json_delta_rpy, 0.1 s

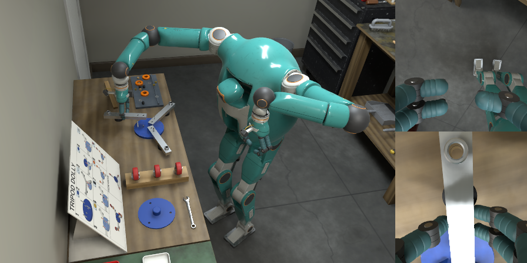R 520 -300 74, 1 1 -100, -61 -79 -1, 22, tips 0 -20 145, 12 19 146, -12 19 146. L 308 303 213, 0 0 -100, 0 -100 0, 26, tips 0 23 129, 12 -21 131, -12 -21 131. Base. Camera 1143 955 1187, -49 -57 -66, -79 61 5

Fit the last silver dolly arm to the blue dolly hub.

{"right": {"position": {"x": 3.1, "y": 3.9, "z": -1.0}, "grip": 0.06}}
